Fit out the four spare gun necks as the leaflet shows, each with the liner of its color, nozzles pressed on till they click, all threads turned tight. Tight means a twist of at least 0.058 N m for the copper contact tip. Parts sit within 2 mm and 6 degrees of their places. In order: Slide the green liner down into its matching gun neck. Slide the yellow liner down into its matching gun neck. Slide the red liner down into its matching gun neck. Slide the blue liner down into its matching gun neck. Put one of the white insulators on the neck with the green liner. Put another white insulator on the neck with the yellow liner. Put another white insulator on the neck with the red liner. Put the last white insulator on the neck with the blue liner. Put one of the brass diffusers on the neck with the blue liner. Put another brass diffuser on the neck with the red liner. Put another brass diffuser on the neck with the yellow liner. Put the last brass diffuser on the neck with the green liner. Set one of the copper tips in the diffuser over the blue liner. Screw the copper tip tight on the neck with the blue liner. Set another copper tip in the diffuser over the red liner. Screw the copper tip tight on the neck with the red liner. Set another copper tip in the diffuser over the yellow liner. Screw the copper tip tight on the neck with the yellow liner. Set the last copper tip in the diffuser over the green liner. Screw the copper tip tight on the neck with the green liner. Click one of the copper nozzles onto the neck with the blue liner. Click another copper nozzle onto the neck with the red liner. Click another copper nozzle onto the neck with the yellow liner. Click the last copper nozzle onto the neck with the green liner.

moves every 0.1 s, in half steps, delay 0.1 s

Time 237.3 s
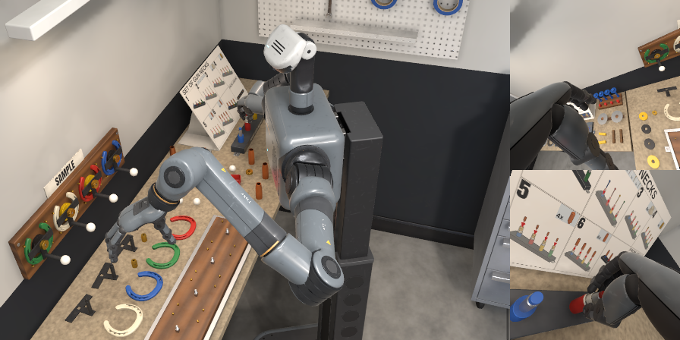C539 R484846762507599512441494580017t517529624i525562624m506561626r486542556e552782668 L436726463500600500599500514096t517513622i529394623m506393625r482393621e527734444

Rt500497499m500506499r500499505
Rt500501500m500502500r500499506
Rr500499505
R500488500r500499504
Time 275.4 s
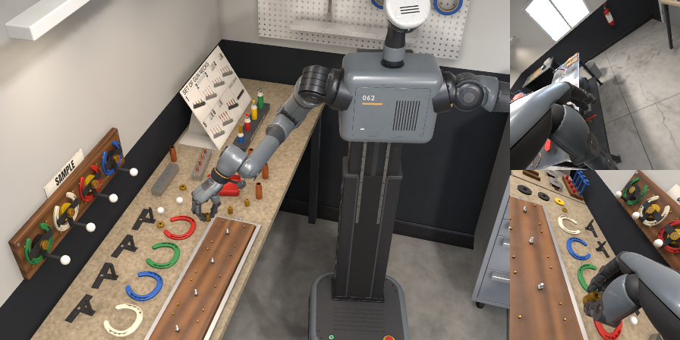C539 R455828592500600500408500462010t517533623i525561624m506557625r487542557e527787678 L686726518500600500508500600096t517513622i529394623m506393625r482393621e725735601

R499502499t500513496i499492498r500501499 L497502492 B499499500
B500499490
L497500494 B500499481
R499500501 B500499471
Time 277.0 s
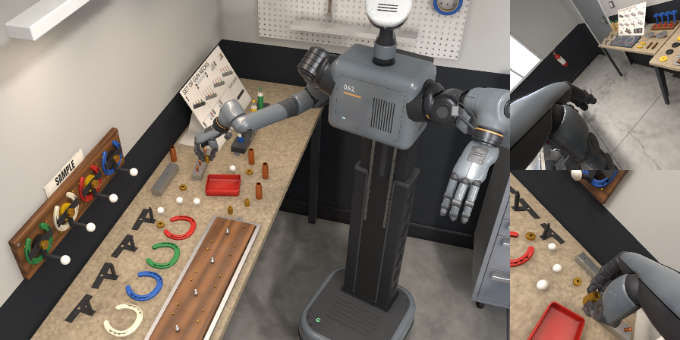C539 R450829677500600500401500515010t517532623i525561625m506557625r486543556e556787712 L608726492500600501558500581096t517513622i529394623m506393625r482393621e685733544

B500499423
B500499427
B499499432
B498499438
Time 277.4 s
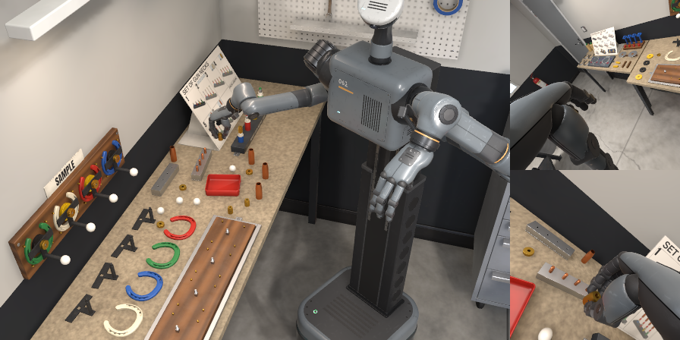C539 R461829711500600500407500538010t517532623i525561625m506557625r486543556e573787721 L571726495500600500576500565096t517513622i529394623m506393625r482393621e659733527

B499499444
L504500501 B499499451
B499499459
R499500499 B499499468
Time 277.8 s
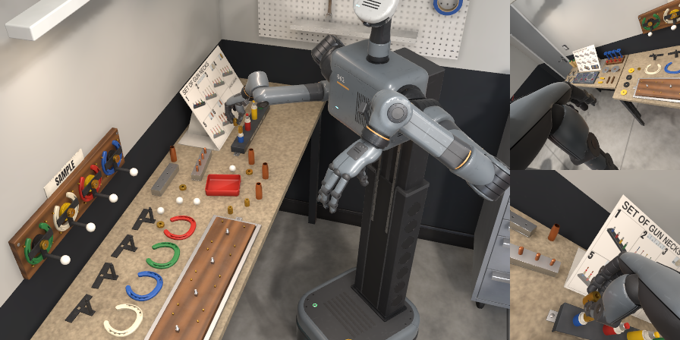C539 R475829734500600500415500553010t517532623i525561625m506557625r486543556e587787724 L546726502500600500586500551096t517513622i529394623m506393625r482393621e638734519

L501500499 B500499476
R500498497 B499499486
R498498496 L504500498
hold
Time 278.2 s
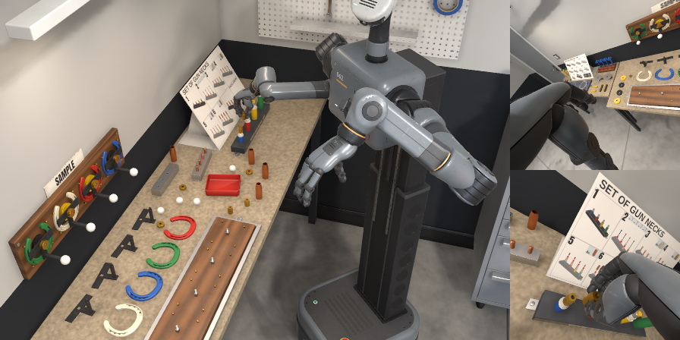C539 R482829743500600500420500559010t517532623i525561625m506557625r486543556e593787725 L535726507500600500590500544096t517513622i529394623m506393625r482393621e628734516

hold
hold
hold
R499500504 B500500500
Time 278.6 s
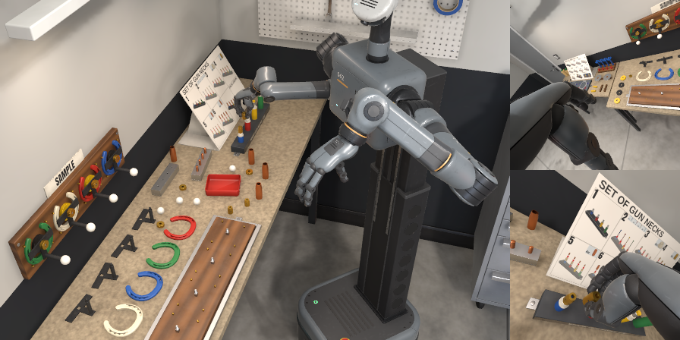C539 R483828743500600500420500559010t517532623i525561625m506557625r486543556e593787725 L536726507500600500590500544096t517513622i529394623m506393625r482393621e629734516

R504496522501494501500t501513496i499491497
R508492545503488503500
R512490562503484503500
R512492570504484504500
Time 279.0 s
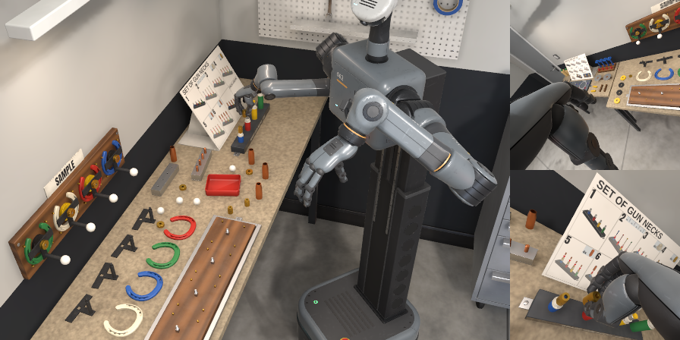C539 R483828748499600501417498556010t517532623i525561625m506557625r486543556e595785727 L536726506500600501590500544096t517513622i529394623m506393625r482393621e629734516

R509502562504486504500
R505516545503486503500
R501526523503490503500
R502528507
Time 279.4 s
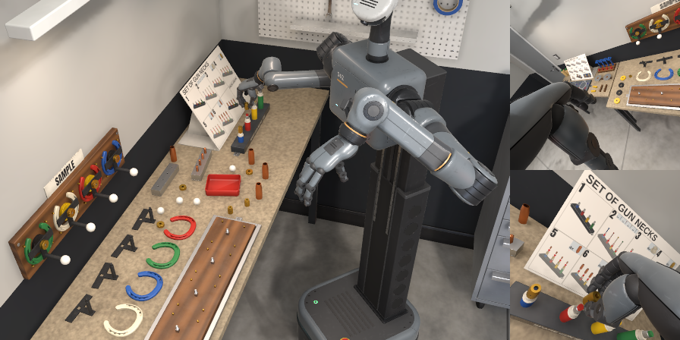C539 R485828761496600503411495546010t517532623i525561625m506557625r486543556e597779732 L536726507500600500590500544096t517513622i529394623m506393625r482393621e629734516

R501518499
hold
hold
hold
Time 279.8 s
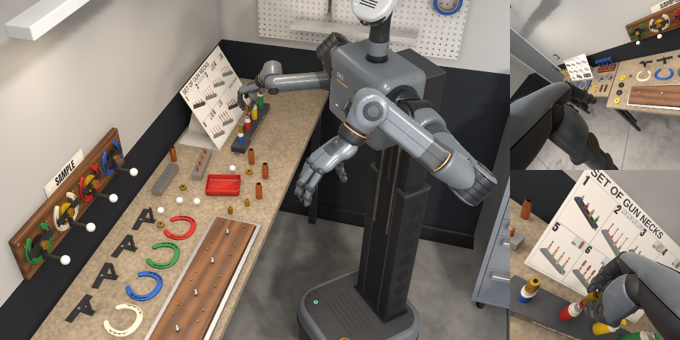C539 R485832762495600504411494544010t517532623i525561625m506557625r486543556e598779731 L536726507500600500590500544096t517513622i529394623m506393625r482393621e629734516

R500504500499500501500
R500508500
R500508500497500500500
R500508500
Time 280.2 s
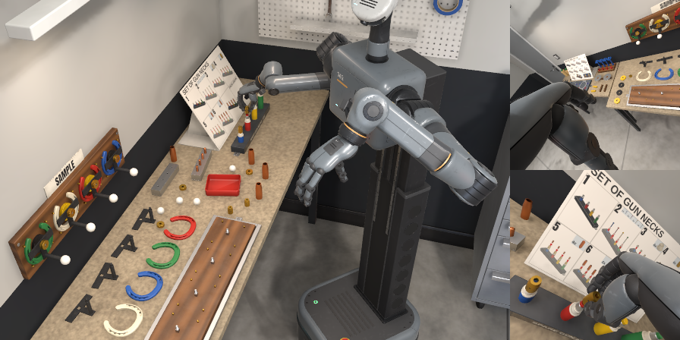C539 R485834762495600503411494544010t517532623i525561625m506557625r486543556e598780731 L536726507500600500590500544096t517513622i529394623m506393625r482393621e629734516

R500508500
R500508500
R500506500
R500506500
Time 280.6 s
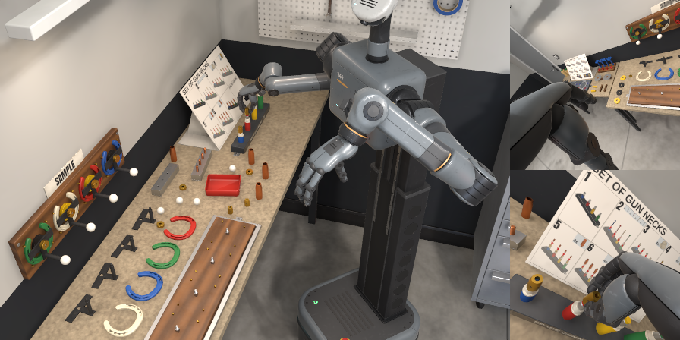C539 R485835762495600503411494545010t517532623i525561625m506557625r486543556e597780731 L536726507500600500590500544096t517513622i529394623m506393625r482393621e629734516

R500508500
R500508500
R500506500
R500506500
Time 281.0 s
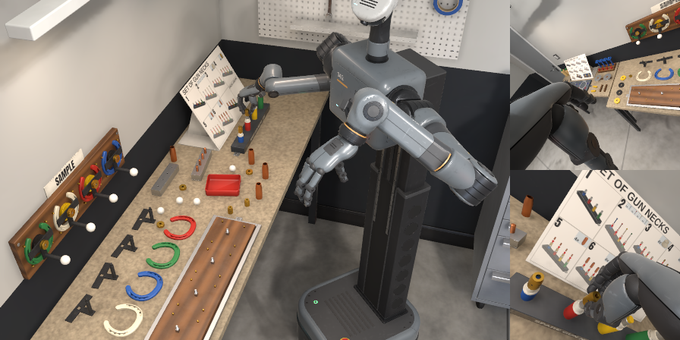C539 R485837762495600503411494545010t517532623i525561625m506557625r486543556e597781730 L536726507500600500590500544096t517513622i529394623m506393625r482393621e629734516

hold
hold
hold
R500506500
R500512500
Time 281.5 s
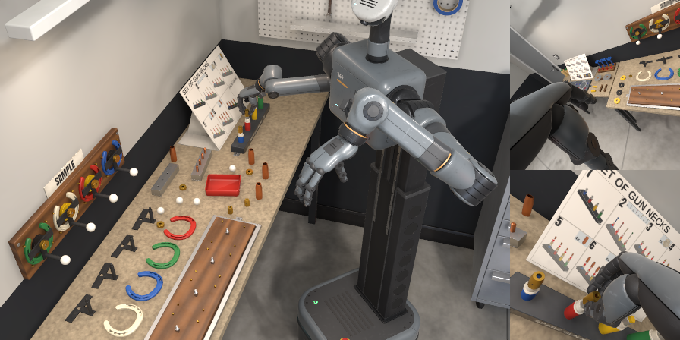C539 R485838762495600503411494544010t517532623i525561625m506557625r486543556e597781730 L536726507500600500590500544096t517513622i529394623m506393625r482393621e629734516

R500514500
R500512500t501510497i499493497m500495498
R500508500t500503499i500498499m500498499
R500504500t500499500i500501500m500501500
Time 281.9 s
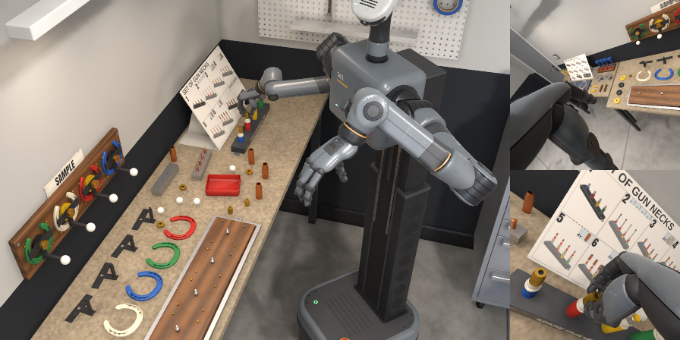C539 R485840762495600503411494544011t517532623i525560624m506557625r486543556e596782729 L536726507500600500590500544096t517513622i529394623m506393625r482393621e629734516

Ri500502500
Rt500499500i500502500m500502500
Rt500498500i500502500m500503500
Rt500494500i501505500m500508500r500499502
